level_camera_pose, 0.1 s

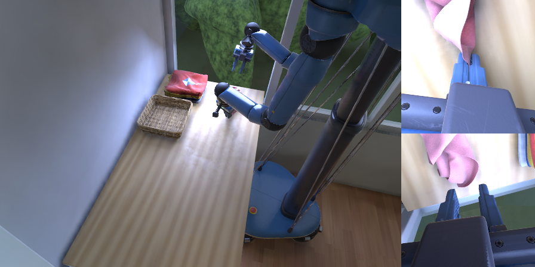R 224 859 1223, -19 98 -6, -95 -17 26, 31. L 179 1011 1027, 24 94 24, 68 1 -73, 5. Base. Camera 1036, 2 75 66, 100 -3 0
R556715556481598494405483526031 L545753507524594524568501427005 B500500500

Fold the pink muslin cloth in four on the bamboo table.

L543747505520594526571505430000
